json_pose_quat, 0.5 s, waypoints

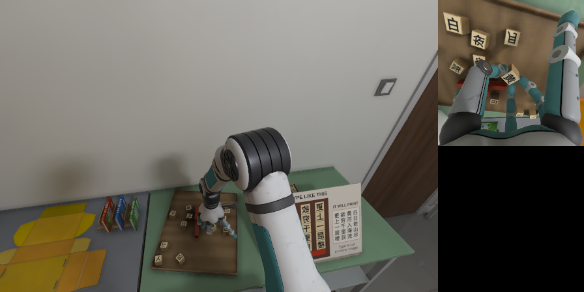R 547 94 72, 0 0 -100, -54 84 0, 27, tips 0 -22 147, 104 -34 137, 12 17 147, -13 18 146, -102 -34 138. Base. Camera 28 170 876, 80 -16 -58, -20 -98 0
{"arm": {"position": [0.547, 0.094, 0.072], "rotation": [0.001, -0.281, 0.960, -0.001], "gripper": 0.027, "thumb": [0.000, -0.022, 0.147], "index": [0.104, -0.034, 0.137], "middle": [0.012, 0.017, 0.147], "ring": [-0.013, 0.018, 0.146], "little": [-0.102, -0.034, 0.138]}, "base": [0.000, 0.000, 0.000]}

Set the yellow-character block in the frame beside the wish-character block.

{"arm": {"position": [0.567, 0.050, 0.104], "rotation": [0.000, -0.065, 0.998, -0.002], "gripper": 0.013, "thumb": [0.000, -0.019, 0.145], "index": [0.107, -0.035, 0.134], "middle": [0.012, 0.015, 0.146], "ring": [-0.012, 0.015, 0.145]}}
